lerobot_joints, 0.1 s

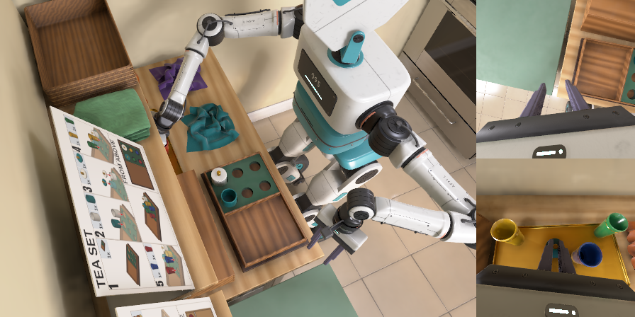R joints 87 24 -109 69 -121 54 -106, 698 -192 32, 56 -11 -82, -20 -98 0, 13. L joints 94 103 -84 139 -96 88 -125, 314 412 159, 24 9 -97, 34 -94 0, 50. Torso joints 287. Base. Camera 674 583 1230, -22 -44 -87, -92 40 3
{"right_j1.pos": 86.6, "right_j2.pos": 23.7, "right_j3.pos": -109.4, "right_j4.pos": 69.2, "right_j5.pos": -121.3, "right_j6.pos": 54.4, "right_j7.pos": -105.6, "right_grip.pos": 10, "left_j1.pos": 94.1, "left_j2.pos": 103.1, "left_j3.pos": -84.5, "left_j4.pos": 138.6, "left_j5.pos": -95.7, "left_j6.pos": 88.4, "left_j7.pos": -124.8, "left_grip.pos": 39, "t1.pos": 287.4, "forward.pos": 0.0, "left.pos": 0.0, "turn_left.pos": 0.0}

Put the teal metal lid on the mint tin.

{"right_j1.pos": 87.5, "right_j2.pos": 24.0, "right_j3.pos": -109.2, "right_j4.pos": 70.0, "right_j5.pos": -120.8, "right_j6.pos": 55.2, "right_j7.pos": -105.8, "right_grip.pos": 7, "left_j1.pos": 94.1, "left_j2.pos": 103.2, "left_j3.pos": -84.5, "left_j4.pos": 138.6, "left_j5.pos": -95.7, "left_j6.pos": 88.4, "left_j7.pos": -124.8, "left_grip.pos": 39, "t1.pos": 287.5, "forward.pos": 0.0, "left.pos": 0.0, "turn_left.pos": 0.0}
